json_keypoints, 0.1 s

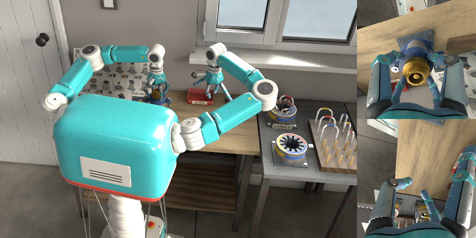R 438 -282 237, 1 1 -100, 92 -38 1, 28, tips 0 -21 124, 96 0 109, 0 21 123, -96 0 108. L 415 -27 200, 0 1 -100, -65 76 0, 64, tips 0 38 123, 39 0 122, 0 -39 123, -39 0 123. Camera -933 -469 1247, 74 18 -65, 25 -97 2
{"right": {"points": [436.7, -283.1, 357.3, 415.4, -273.0, 237.2, 460.1, -291.6, 237.5], "thumb": [0.0, -20.8, 123.5], "index": [96.2, 0.0, 108.6], "middle": [0.0, 21.0, 123.5], "ring": [-96.4, 0.0, 108.5]}, "left": {"points": [414.6, -27.8, 320.4, 387.9, 5.1, 200.6, 442.1, -58.5, 200.2], "thumb": [0.0, 38.3, 122.5], "index": [38.6, 0.0, 122.4], "middle": [0.0, -38.7, 123.1], "ring": [-38.6, 0.0, 122.8]}}

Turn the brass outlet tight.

{"right": {"points": [436.6, -283.1, 357.3, 415.3, -273.1, 237.2, 459.8, -291.6, 237.4], "index": [96.2, 0.0, 108.8], "middle": [0.0, 21.3, 123.3], "ring": [-96.1, 0.0, 108.8]}, "left": {"points": [414.6, -27.9, 320.6, 395.0, -3.3, 200.8, 435.0, -50.3, 200.5], "thumb": [0.0, 27.3, 122.6], "index": [27.6, 0.0, 122.5], "middle": [0.0, -26.7, 123.1], "ring": [-26.6, 0.0, 122.7]}}
